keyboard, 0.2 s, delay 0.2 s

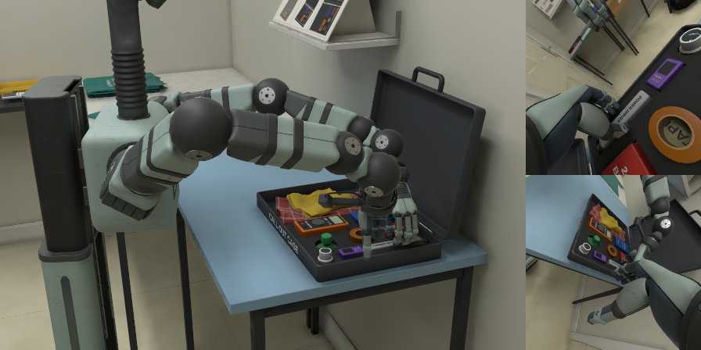R 180 548 1030, 0 100 1, 20 -1 98, 75, tips 13 -5 104, 17 83 105, 3 83 106, -11 84 102. L 266 630 1211, -5 100 -2, -25 1 97, 27, tips 12 -19 105, 18 -59 105, 3 -59 105, -10 -60 102. Base. Camera 1484, -1 37 93, 100 2 0

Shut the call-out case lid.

L> r9
